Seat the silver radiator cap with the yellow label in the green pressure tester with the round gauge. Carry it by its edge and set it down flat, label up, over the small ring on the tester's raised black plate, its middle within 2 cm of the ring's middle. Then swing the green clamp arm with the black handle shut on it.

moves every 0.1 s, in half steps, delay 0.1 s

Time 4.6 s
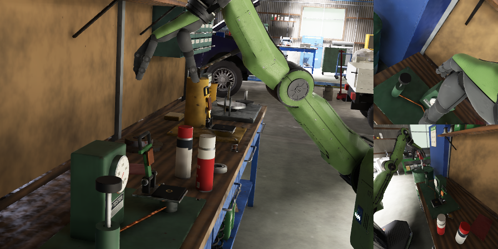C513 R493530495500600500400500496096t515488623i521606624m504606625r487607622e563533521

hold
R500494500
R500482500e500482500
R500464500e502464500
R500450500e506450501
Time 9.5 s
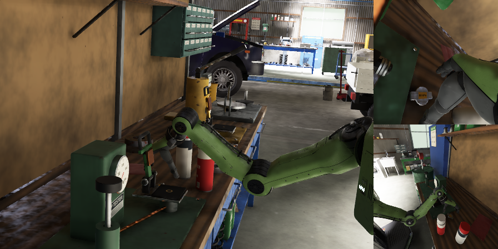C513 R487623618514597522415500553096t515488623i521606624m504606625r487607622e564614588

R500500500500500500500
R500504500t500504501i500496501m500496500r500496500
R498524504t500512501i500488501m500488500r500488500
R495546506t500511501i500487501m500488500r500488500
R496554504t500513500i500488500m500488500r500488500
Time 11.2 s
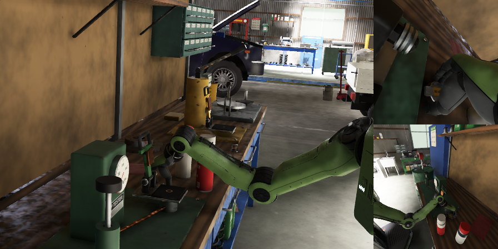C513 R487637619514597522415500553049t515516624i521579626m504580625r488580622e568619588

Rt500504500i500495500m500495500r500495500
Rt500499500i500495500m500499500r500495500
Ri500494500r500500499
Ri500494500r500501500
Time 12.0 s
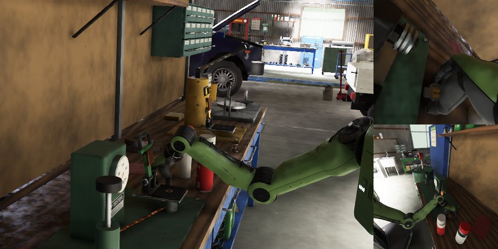C513 R487637619514597522415500553042t515517624i521572626m504576625r488576622e568619588

R500496500t501523495i499486496m500492498
R500482500m500491498r500497499
R500464500
R500448500r500498500
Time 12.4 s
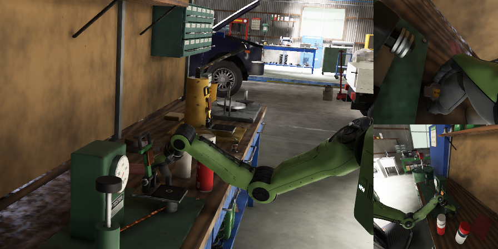C513 R487636619514597522415500553041t516518624i521572625m504575625r487574621e568619588

R500438500
R500446498
R500460498
R500478500
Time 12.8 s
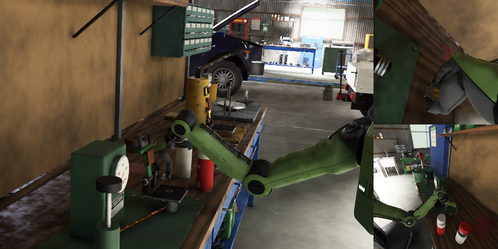C513 R487624619514597522415500553041t516518624i521572625m504575625r487573621e564614589

hold
hold
hold
R514492481504494502500
R528484460510488505500
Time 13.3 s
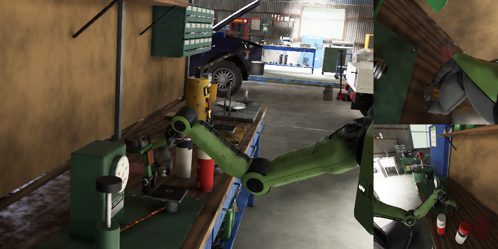C513 R487622619514597522415500553041t516518624i521572625m504575625r487573621e563613589

R542476438513482507500
R551470425513478507500
R556466417513476507500
R552466415511474507500t499523495m501492498
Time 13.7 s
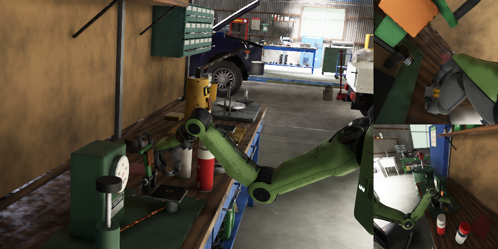C513 R494618608506595532410492542041t516518624i521572625m504575625r487573621e569620588

R537470411508470505500
R517474407504468502500
R499478405500466500500
R487482408498466496500
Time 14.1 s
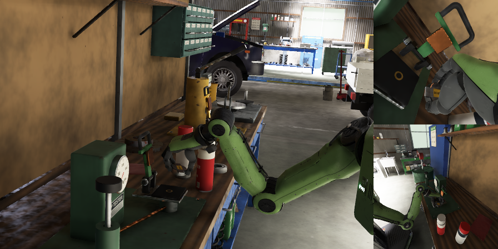C513 R502612592495593538404485524041t515518624i521572625m504575625r487573621e571626582

R474498431495476489500
R468516457492486483500
R478532480492496483500
R493538493493504487500
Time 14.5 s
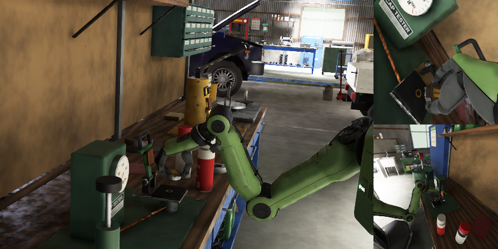C513 R497611575494594533400492504041t514518624i521572625m504575625r487573621e564626570

R500536498495504491500
R500528500496504496500
R498522500
R500518500500500500500
